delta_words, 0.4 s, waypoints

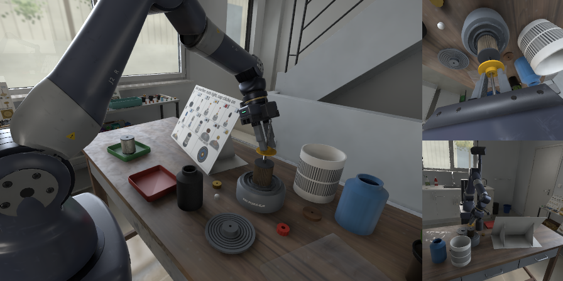R 168 251 550, 26 88 -39, 83 0 56, 24. Base. Camera 438, 1 40 92, 100 -3 0

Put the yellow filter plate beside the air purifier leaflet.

R left 11 up 111 away 2 tipaway 0 close 24 B500500500
